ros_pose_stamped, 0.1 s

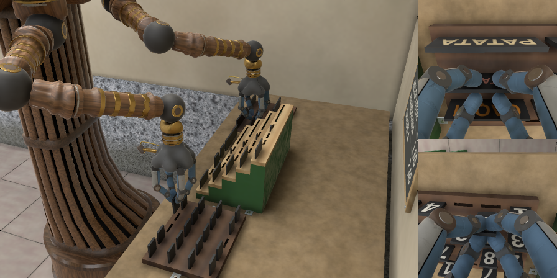R 580 -439 87, 6 -16 -99, 77 64 -6, 6, tips 0 -13 176, 11 -2 176, -2 12 176, -12 2 176. L 696 213 61, 7 0 -100, -64 77 -5, 28, tips 0 24 179, 23 0 178, 0 -24 179, -24 0 179. Base. Camera 972 -1360 880, -25 82 -51, 96 29 -1
right_pose: {position: {x: 0.5802, y: -0.4386, z: 0.0868}, orientation: {x: 0.422, y: 0.903, z: -0.062, w: 0.060}}
right_gripper: {position: 0.0058}
right_thumb: {thumb_x: 0.0000, thumb_y: -0.0132, thumb_z: 0.1757}
right_index: {index_x: 0.0112, index_y: -0.0024, index_z: 0.1757}
right_middle: {middle_x: -0.0015, middle_y: 0.0122, middle_z: 0.1758}
right_ring: {ring_x: -0.0124, ring_y: 0.0017, ring_z: 0.1757}
left_pose: {position: {x: 0.6963, y: 0.2127, z: 0.0605}, orientation: {x: -0.342, y: 0.939, z: -0.014, w: 0.032}}
left_gripper: {position: 0.0278}
left_thumb: {thumb_x: 0.0000, thumb_y: 0.0236, thumb_z: 0.1788}
left_index: {index_x: 0.0232, index_y: 0.0000, index_z: 0.1784}
left_middle: {middle_x: 0.0000, middle_y: -0.0238, middle_z: 0.1792}
left_ring: {ring_x: -0.0237, ring_y: 0.0001, ring_z: 0.1791}
base: {forward: 0.0000, left: 0.0000, turn_left: 0.000}

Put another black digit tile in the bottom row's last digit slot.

right_pose: {position: {x: 0.5643, y: -0.4174, z: 0.1007}, orientation: {x: 0.422, y: 0.903, z: -0.061, w: 0.059}}
right_gripper: {position: 0.0000}
right_thumb: {thumb_x: 0.0000, thumb_y: 0.0062, thumb_z: 0.1621}
right_index: {index_x: -0.0198, index_y: 0.0016, index_z: 0.1517}
right_middle: {middle_x: 0.0015, middle_y: -0.0188, middle_z: 0.1528}
right_ring: {ring_x: 0.0182, ring_y: -0.0015, ring_z: 0.1530}
left_pose: {position: {x: 0.6962, y: 0.2128, z: 0.0605}, orientation: {x: -0.342, y: 0.939, z: -0.014, w: 0.032}}
left_gripper: {position: 0.0277}
left_thumb: {thumb_x: 0.0000, thumb_y: 0.0242, thumb_z: 0.1787}
left_index: {index_x: 0.0235, index_y: -0.0001, index_z: 0.1786}
left_middle: {middle_x: 0.0000, middle_y: -0.0237, middle_z: 0.1792}
left_ring: {ring_x: -0.0243, ring_y: 0.0003, ring_z: 0.1783}
base: {forward: 0.0001, left: -0.0001, turn_left: 0.000}
